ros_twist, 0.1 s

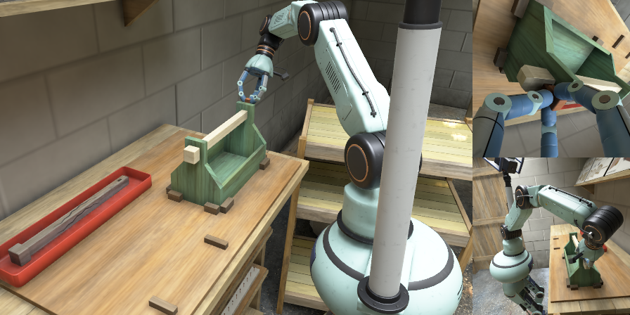R 435 -318 218, 3 59 -81, 0 81 59, 8, tips 0 -7 142, 14 4 145, -14 5 145. Base. Camera -56 798 676, 37 -79 -48, -89 -45 4

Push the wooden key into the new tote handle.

twist: {linear: {x: 0.004, y: -0.001, z: -0.022}, angular: {x: 0.00, y: 0.00, z: 0.00}}
gripper: {position: 0.000}
thumb: {thumb_x: 0.000, thumb_y: 0.000, thumb_z: 0.000}
index: {index_x: 0.000, index_y: 0.000, index_z: 0.000}
middle: {middle_x: 0.000, middle_y: 0.000, middle_z: 0.000}
cmd_vel: {linear: {x: 0.000, y: 0.000}, angular: {z: 0.00}}
